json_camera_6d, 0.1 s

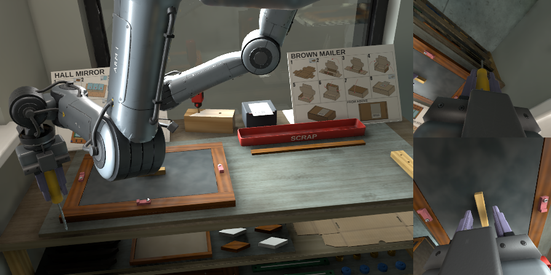R -174 86 1155, 6 88 47, -7 -46 88, 47. L -345 121 852, 6 88 47, -84 30 -45, 27. Base. Camera 671, -6 -88 -47
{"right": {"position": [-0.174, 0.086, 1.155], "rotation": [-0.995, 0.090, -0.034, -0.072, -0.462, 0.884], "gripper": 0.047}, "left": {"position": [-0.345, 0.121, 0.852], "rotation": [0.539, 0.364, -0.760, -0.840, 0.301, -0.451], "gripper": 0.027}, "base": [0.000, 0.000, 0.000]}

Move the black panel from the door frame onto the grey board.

{"right": {"position": [-0.174, 0.096, 1.161], "rotation": [-0.995, 0.089, -0.035, -0.072, -0.462, 0.884], "gripper": 0.007}, "left": {"position": [-0.345, 0.121, 0.852], "rotation": [0.539, 0.364, -0.760, -0.840, 0.301, -0.451], "gripper": 0.000}, "base": [0.000, 0.000, 0.000]}
